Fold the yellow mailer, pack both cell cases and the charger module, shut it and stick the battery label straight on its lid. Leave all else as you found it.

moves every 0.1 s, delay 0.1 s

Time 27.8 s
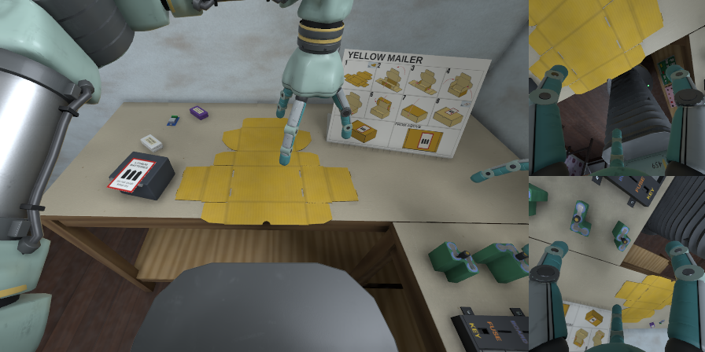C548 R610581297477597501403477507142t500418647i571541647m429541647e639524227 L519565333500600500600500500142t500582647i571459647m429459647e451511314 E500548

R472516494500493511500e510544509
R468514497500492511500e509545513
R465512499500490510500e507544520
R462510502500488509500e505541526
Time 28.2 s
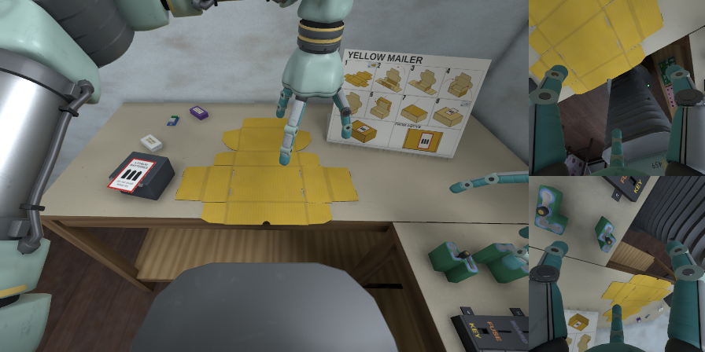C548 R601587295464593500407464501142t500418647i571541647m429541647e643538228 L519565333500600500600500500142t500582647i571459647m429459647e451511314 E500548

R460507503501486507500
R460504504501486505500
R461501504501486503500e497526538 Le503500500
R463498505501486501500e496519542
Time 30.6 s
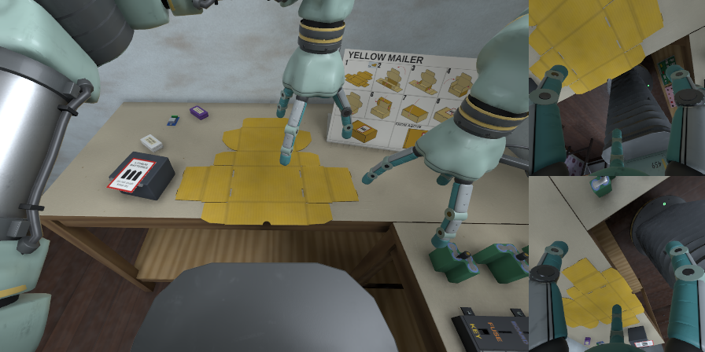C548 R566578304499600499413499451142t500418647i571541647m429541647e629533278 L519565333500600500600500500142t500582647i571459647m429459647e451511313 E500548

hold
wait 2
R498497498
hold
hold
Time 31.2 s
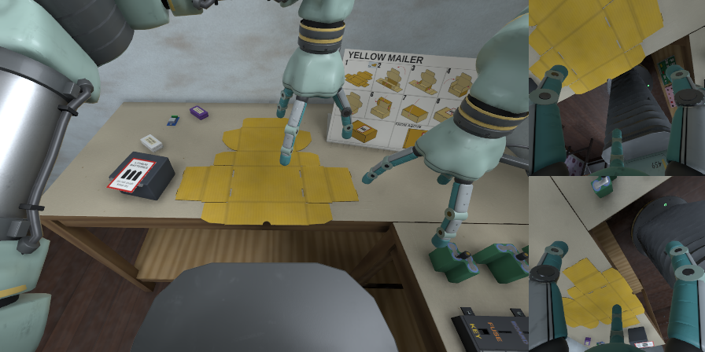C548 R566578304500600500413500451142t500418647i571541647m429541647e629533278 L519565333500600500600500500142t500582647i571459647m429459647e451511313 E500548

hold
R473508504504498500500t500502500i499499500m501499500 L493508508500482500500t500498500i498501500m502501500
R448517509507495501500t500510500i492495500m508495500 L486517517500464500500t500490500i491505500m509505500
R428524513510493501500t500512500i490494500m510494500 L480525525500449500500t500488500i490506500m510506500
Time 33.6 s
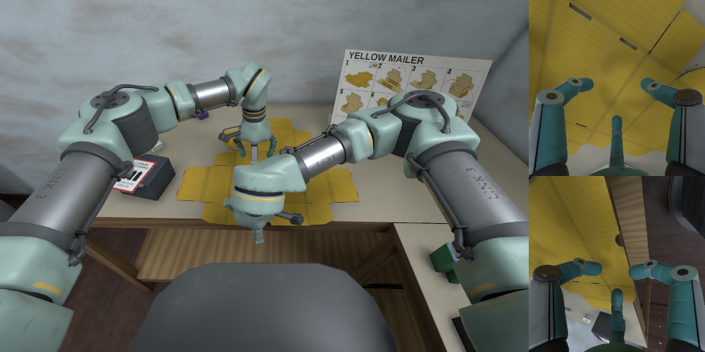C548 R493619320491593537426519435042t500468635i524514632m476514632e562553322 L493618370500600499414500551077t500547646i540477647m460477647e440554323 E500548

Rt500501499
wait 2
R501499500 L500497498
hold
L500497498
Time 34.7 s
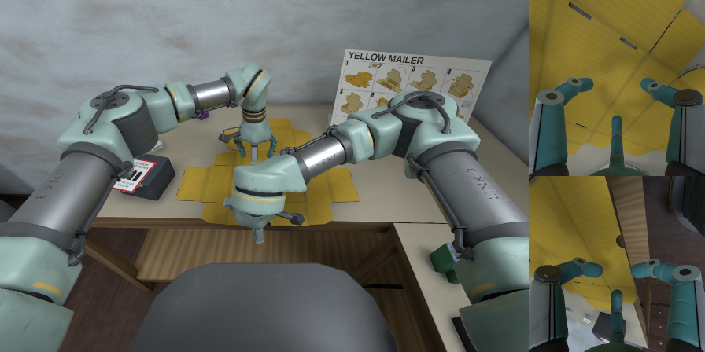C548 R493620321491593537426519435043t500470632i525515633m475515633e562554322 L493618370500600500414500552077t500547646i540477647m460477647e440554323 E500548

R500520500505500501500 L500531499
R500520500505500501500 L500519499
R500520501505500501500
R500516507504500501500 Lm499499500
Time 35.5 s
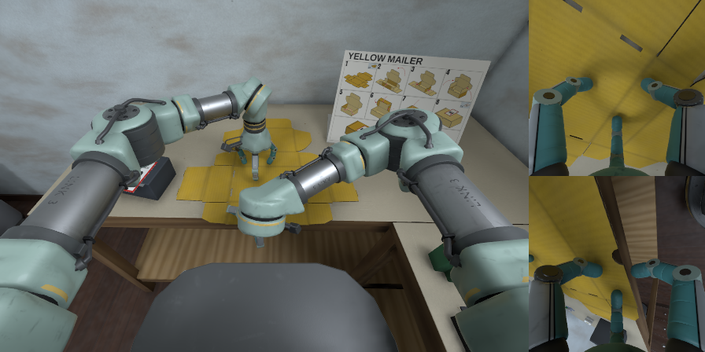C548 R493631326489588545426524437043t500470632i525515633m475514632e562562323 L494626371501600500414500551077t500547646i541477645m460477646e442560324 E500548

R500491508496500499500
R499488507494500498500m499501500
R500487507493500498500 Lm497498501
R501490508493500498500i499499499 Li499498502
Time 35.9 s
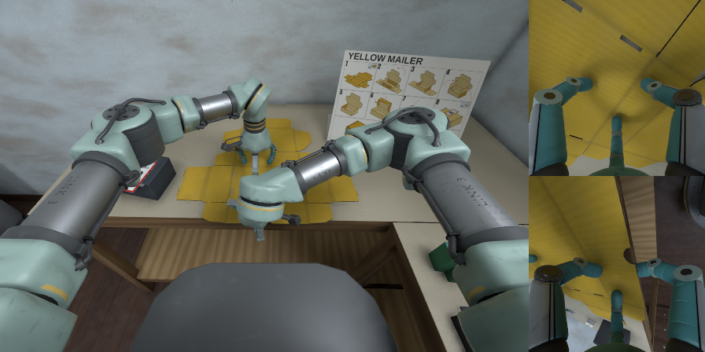C548 R493629328490590543426522436045t500470632i527516633m474515633e564561323 L494626371500600500414500551077t500547647i541477646m460477646e442560324 E500548

R502494508493500499500
R502497506i497497498
Ri496496497
R501498502i495496497 Lt500501501m496498502
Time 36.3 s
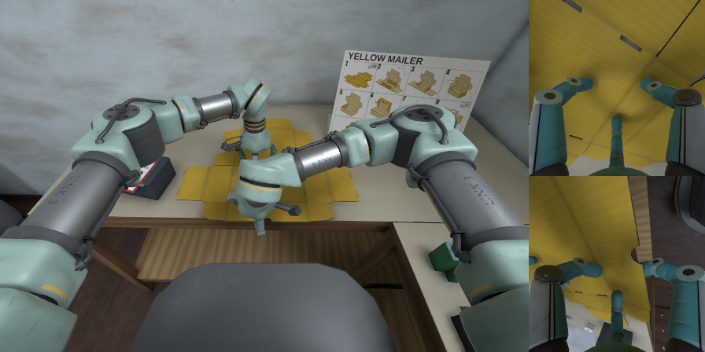C548 R493627330492593536426519435047t500470632i529518634m474515633e565559323 L494626371500600500414500552077t500546647i541477646m460477646e442560324 E500548

Ri495495497
Ri494495497
Li499497502
R503495503500499500500i494494496 L499514498t500502500
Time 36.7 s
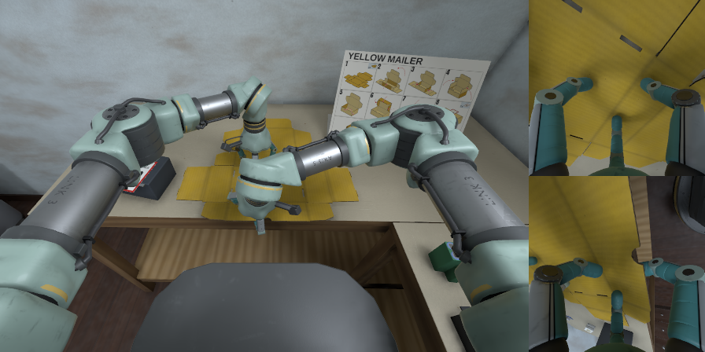C548 R494627331492593535426518435046t500470632i528517634m474515633e566559323 L494626371501600500414500552077t500546647i541477646m460477647e442560324 E500548

R507489506500497500500i494494496 L498516498m495497501
R511482509500495500500i494494496 L498517498
R515477512501494500500i494494496 Lt500502500
R519476515503494501500i494494496e527481496
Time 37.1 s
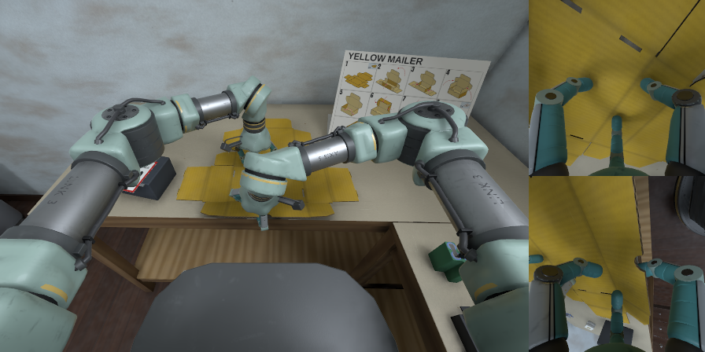C548 R496624332491593535429518433045t500470632i527517633m474515633e568558323 L494626371501600500414501552077t500546647i541476646m460477647e442560324 E500548

R520477518505493501500i494493496 Lm495497501
R520480521508491502500 Lt500503500
R519483523509489503500
R518487524511487504500
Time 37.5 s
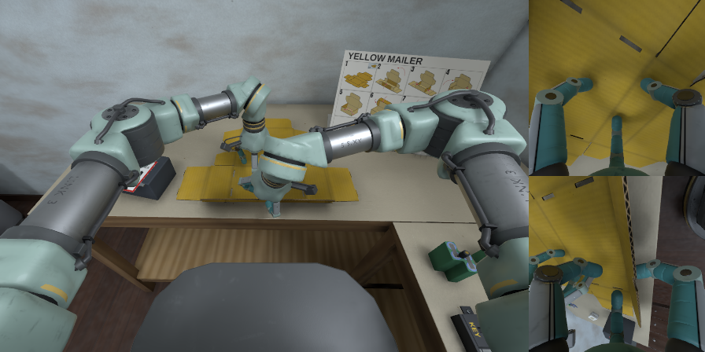C548 R501618337487591539433521429044t500470632i525516632m474515633e577552321 L494626371501600500414501552077t500546647i540476646m460477647e441560324 E500548

R516491525511485505500i496493497 Lm495497501
R512496524511483506500i497493497
R509500522509481506500i498493498 Li500497502
R506502519508481505500i499494499
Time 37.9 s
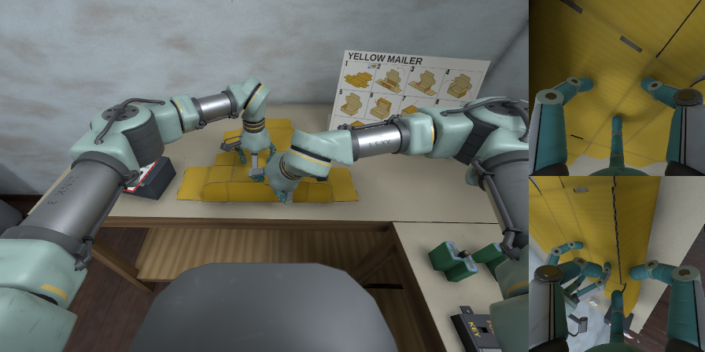C548 R505614346473584547446527421042t500470632i523514630m474515633e589553317 L493626371501600500414501552077t500547646i540477646m460477647e441560325 E500548

R504504516507483504500i500495500
R502504511505487503500i502496501
R501504507i503498501 Li501497502
R501502504i503498502 Lm494496500
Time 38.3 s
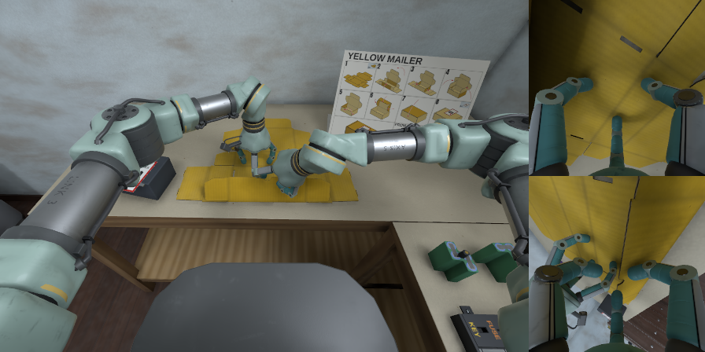C548 R506615350461580546459530414041t500470632i522512630m474515633e597558313 L493626371501600500414501552077t500547646i540477646m460477647e441560324 E500548

R501501502501499501500i504499502
Ri505499502 Lt500502501
Ri505499502 Lm495496501
R501500499t500498501i509501504m497501502
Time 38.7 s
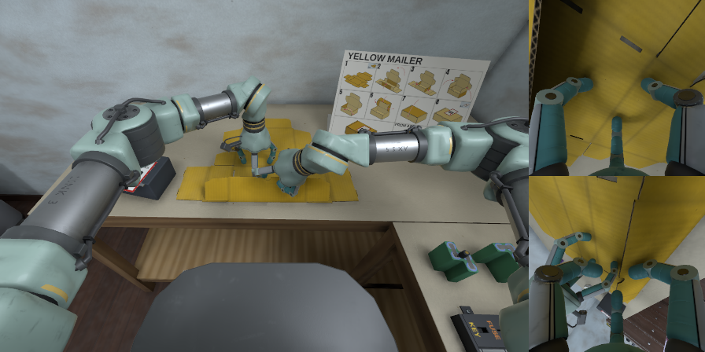C548 R506615351460579547460531414042t500470632i523513631m474515633e598558312 L493626371501600499414501552078t500547646i540477646m458476646e442560324 E500548

R502496493501502501500t500494506i518507514m490506511 Lm496497501
R505492485503503502500t500483514i522510516m489506512e510498495
R511490475505499504500i522511514m491506510e519499488
R517491468506494505500t500490508i519510508m494504505e530501480 Li502497502m497498501
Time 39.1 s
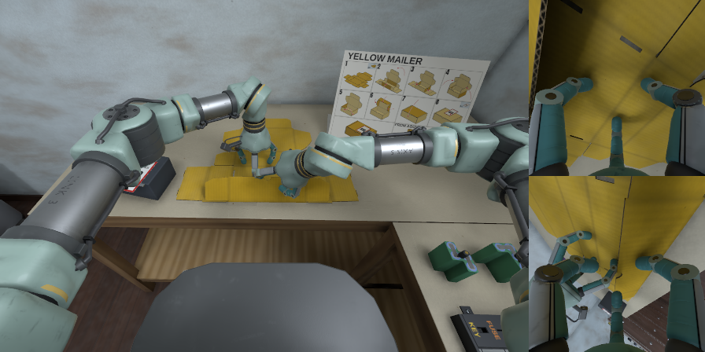C548 R507613348459577549458532415067t500459642i538520644m464521643e599558311 L493626371500600500414501552079t500547647i540477646m458476646e442560324 E500548

R523496465506490506500t500495503 Lm497498502
R531498467506489506500t500499500
R553500474505488506500t500500499i496499500
R575499483505488506500i489497497e577495415
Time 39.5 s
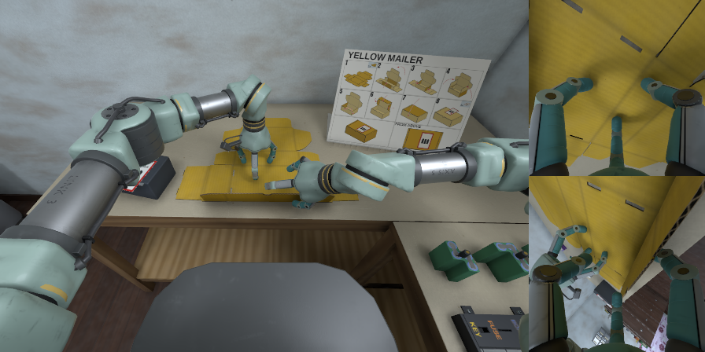C548 R515611337450571550465536413087t500452647i553528650m460524646e611559303 L493625371501600500414501551078t500547647i541477646m459476647e441559324 E500548

R569496497504488505500i489496497e560485426 Li502496502
R543493509502488504500i492497497e531479458 Lm497499501
R513492520500485501500i497499499
R498492526499483499500
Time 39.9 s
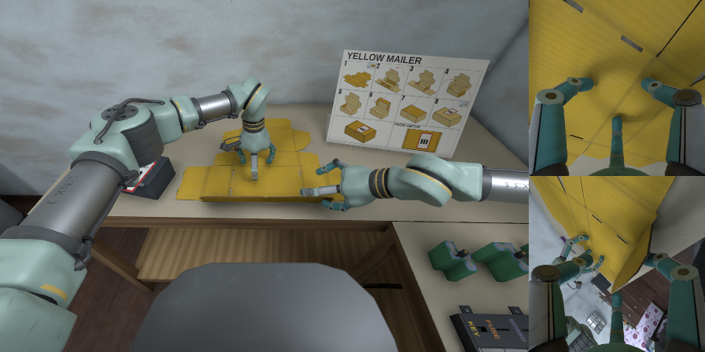C548 R534610336439566544476538411078t500453647i541524647m460524646e631557281 L493626372501600500414501551078t500548647i541477646m459476647e440560325 E500548

R490493528499480497500e483483524 Lm498498501e502511499
R486495528499477496500e478492530 Le501511499
R480497523499475496500i499498500 Lt500502500i502495502m498499501
R475497516499474497500i499497500
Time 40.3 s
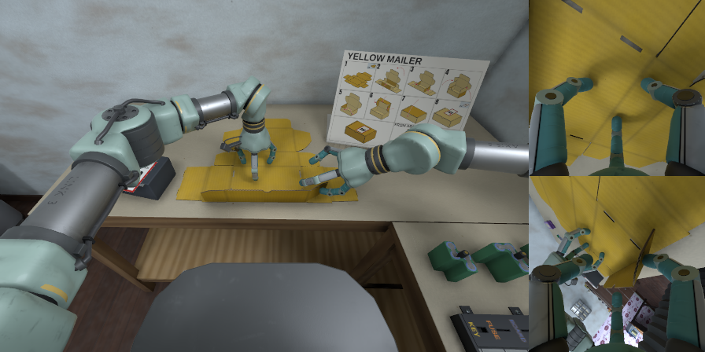C548 R533609343434568531495537407079t500453647i541525647m460524646e627551286 L493626371501600500414501551078t500547647i541477646m459476647e441560325 E500548

R472496507499473498500
R471495499500472499500i499497500
R471495493500470500500
R473496488500470500500i498497500
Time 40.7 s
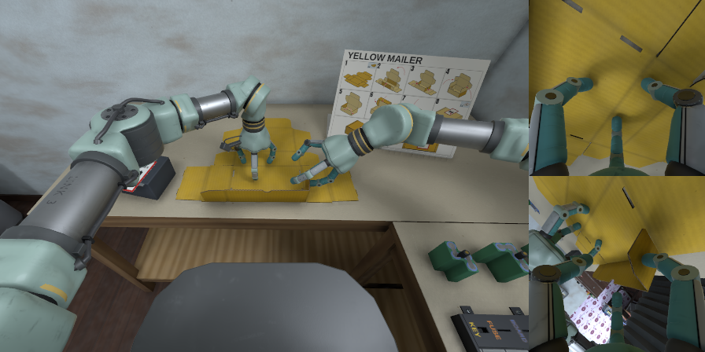C548 R524607346430571506528535411079t500453647i542524647m460524646e618551297 L493625371501600500414501551079t500547647i541477646m459476647e441560324 E500548

R476499486500472500500 Lm499499501
R480501486500477500500
R484502488500485501500i497498500 Lt500501500m499500501
R487502490500492501500
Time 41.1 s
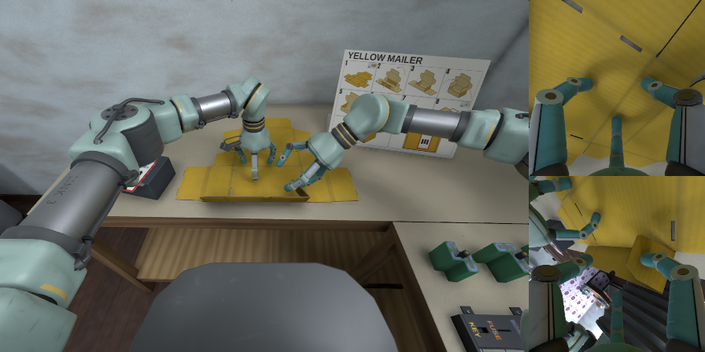C548 R516607341431571485553535423078t500453647i541522647m460524646e610553304 L493625371501600500414501551079t500547646i541477646m459476647e441560324 E500548

R492502493i498500500
R495501496i498500500 Li502494503
hold
Ri499501500
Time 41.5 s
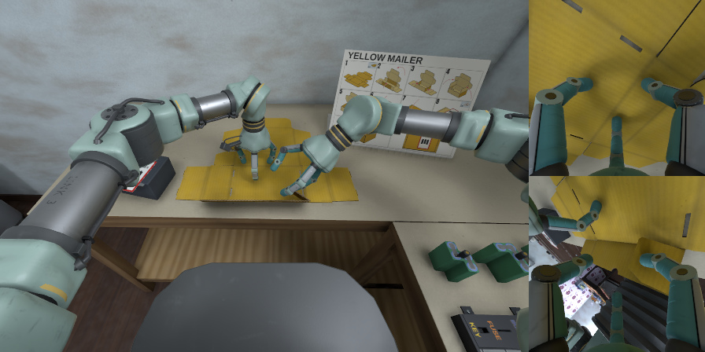C548 R514607338431570482556536426077t500453647i540522647m460524646e608554306 L493625371501600500414501551079t500547646i541477646m459476647e441560324 E500548

Lt500501501
hold
Li503494502
Ri500501500 Lm500501501
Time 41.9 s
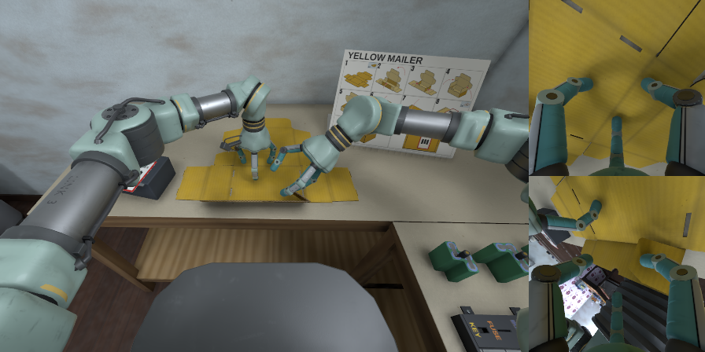C548 R514607338431570482556536426077t500453647i540523647m460524646e608554306 L493625371501600499414501552078t500547647i541477647m459476647e441560324 E500548

R499501501
R498501501 Lt500501500
hold
Ri501501500
hold
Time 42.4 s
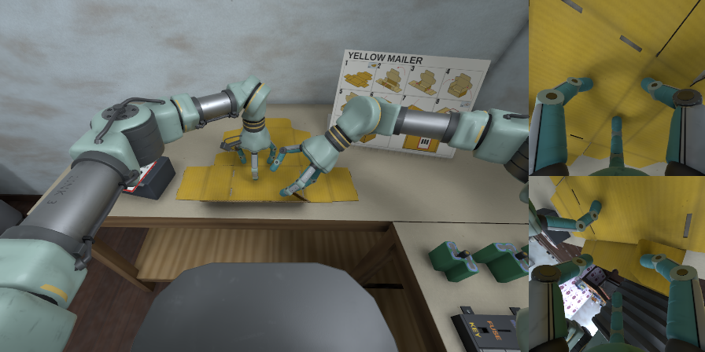C548 R514608339431570482556536426077t500453647i540523647m460524646e607554306 L493625371501600499414501552079t500547647i541477647m459476647e441560324 E500548

Ri501501500 Li503493501
Lm500501500
R504498503500503499500t500505498i496498497m504497498
R520494513497516496500t500510492i490494489m510494490
R536488523494530491500t500512489i490494489m510494489
R545482526489538485500t500512488i490494489m510494489 Lt500500501m501502501
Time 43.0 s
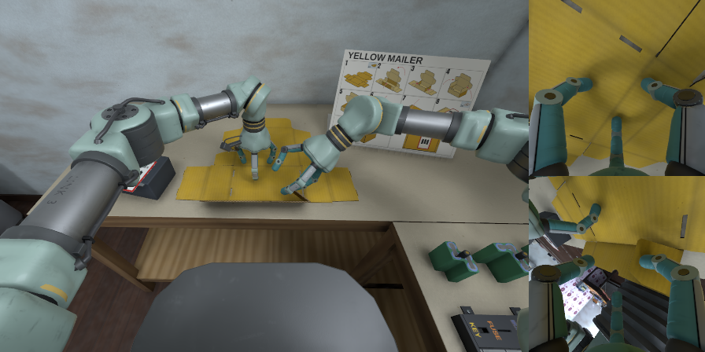C548 R515607340432571485553534423068t500458644i536521643m464521644e609553305 L493625371501600500414501552079t500547646i541476646m459476646e441560324 E500548

R545479524485540480500t500509496i496498500m503498500e508455489
R538482523481540479500t500508499i489493497m511493497e496455497
R531489524479541481500t500495504i498499498m502499498e487462504 Lm501503501
R523497526478543486500t500496498m501500496
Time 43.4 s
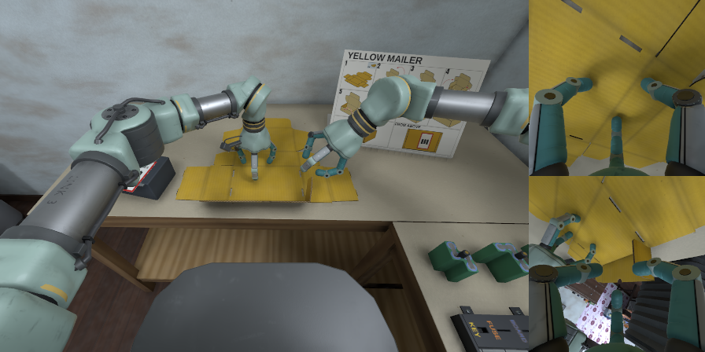C548 R529603347441581500524517404047t500470635i528516636m472516636e613541300 L493626371500600500414500552079t500547647i541476646m459476646e441560324 E500548

R517504528478544489500t500498496m497502498 Lt500501500i503494502m501503501
R511509529479545492500t500503496
R508512530480546494500
R506513530481546494500 Lm501503501
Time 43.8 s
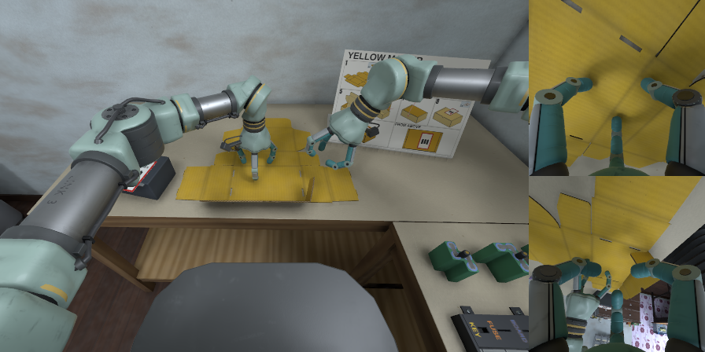C548 R537602356456590503476492403045t500468633i525515633m474515633e607534304 L493625371500600500414500552079t500547647i541476646m459476646e441560324 E500548

R506514530481546495500
R506516529481546495500
R506519529481546495500 Lm501504501
R505524528482546496500
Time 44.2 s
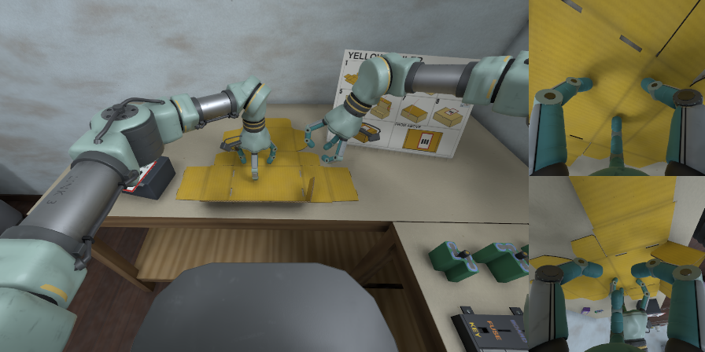C548 R540607367464593503426474438044t500470633i526515633m474515633e599535309 L493625371501600500414501552079t500547647i541477646m459476646e441560324 E500548

R503531527484546497500
R501540523487545498500 Li502493503m502504501
R499544519491540498500
R498538512495527499500
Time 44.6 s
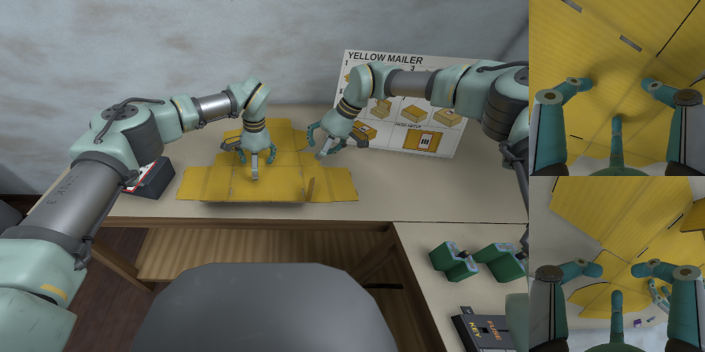C548 R542615375469595501406470483044t500470633i526515633m474515633e590540315 L493625371501600500414501552079t500547647i541477646m459476646e441560324 E500548

R498528506497515499500 Lt500499500m502504501
R499515502 L498517498501499501500
R499507500 Li503493502
hold
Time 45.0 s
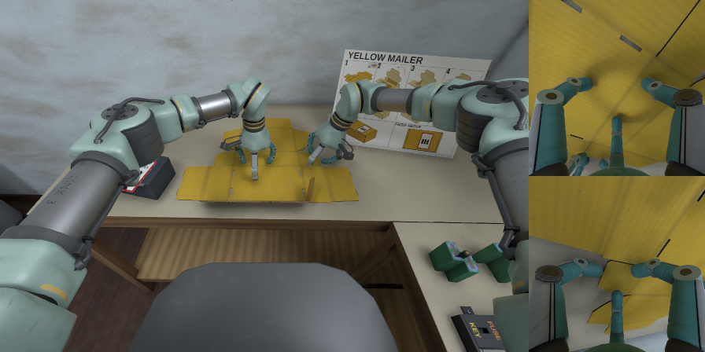C548 R542627379471596504405471514044t500470633i526515633m474515633e587547317 L493625371501600499414501552079t500547647i541477647m459476647e441560324 E500548

hold
R496501500
R494500500500499501500t500499501 L498518499
R492499500 L499518499
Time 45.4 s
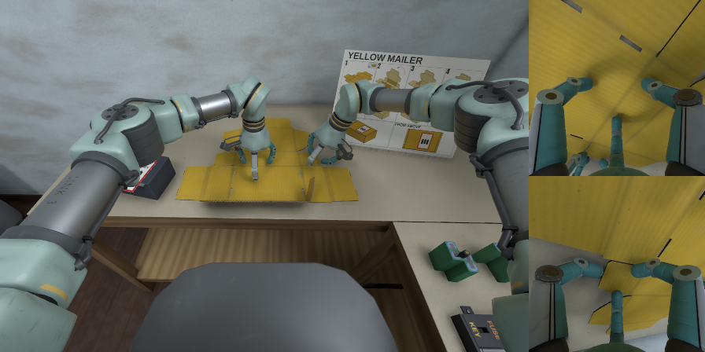C548 R542628379472596504405472516044t500470632i526515633m474515633e586547318 L493625371501600499414501552078t500547647i541477647m459476647e441560324 E500548

R491500500 L500518499m502505501
R493500500 L501518498
R493501500 Li502492502
Rt500502499 L500519498i501492502
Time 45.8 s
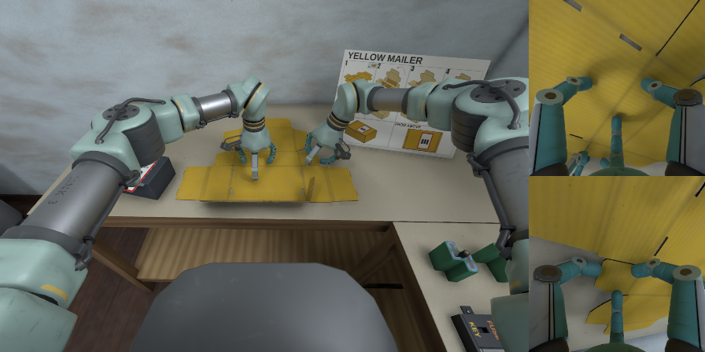C548 R540628380472596504405472515046t500468633i526515633m474515633e585547318 L494625372501600500414501552078t500547646i542477647m460476647e441560324 E500548

Rt500503499
Rt500504499 Li500491502
Rt500505499 Lm500504501
Rt500506499 Li499490502
Lt500499501m499503501
Rt500507499
R496500499t500508499 Li498490501m498503500
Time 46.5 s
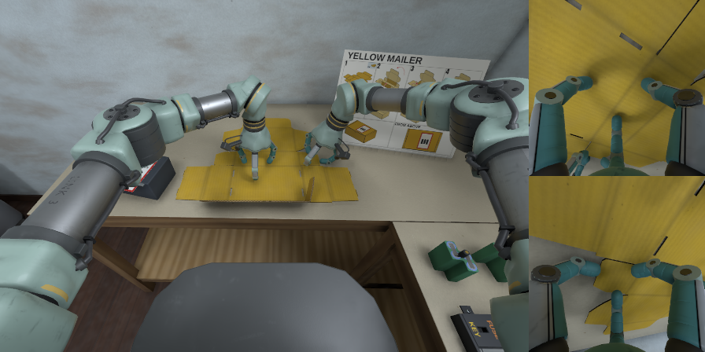C548 R540628380472596504405472515046t500467633i526515633m474515633e585547318 L494625372501600500414501552078t500547647i542478647m461477647e442560325 E500548

R496498499 Li498489501
R496496500t500508499 Lt500499500
R495494500 Li497489502
R494492500t500508498 Li497489502m498503501
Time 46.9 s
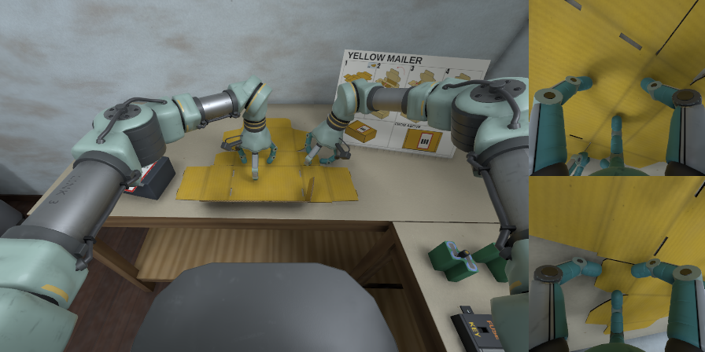C548 R540627380472596504405472515045t500468634i526515633m474515633e585547318 L493625372500600500414500552078t500547647i543477646m460477646e442560324 E500548

R493489500t500508497 Lm497503501
R492487500 Li496489502
R491485499t500509496
R489484499 L499518498
